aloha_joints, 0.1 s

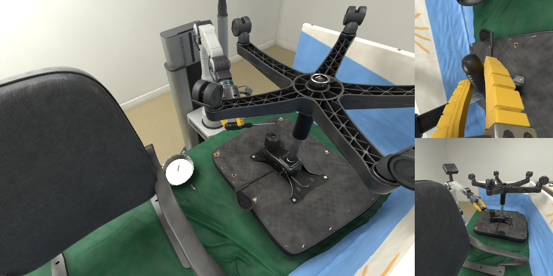R joints 21 -16 120 23 68, 432 -145 1017, 75 -29 -60, -65 -15 -74, 39. Torso joints 262. Camera 837 -494 1549, -59 33 -74, 56 82 -9
[0.372, -0.278, 2.092, 0.401, 1.180, 0.39, 0.262]

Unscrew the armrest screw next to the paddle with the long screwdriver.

[0.369, -0.284, 2.126, 0.305, 1.035, 0.29, 0.262]
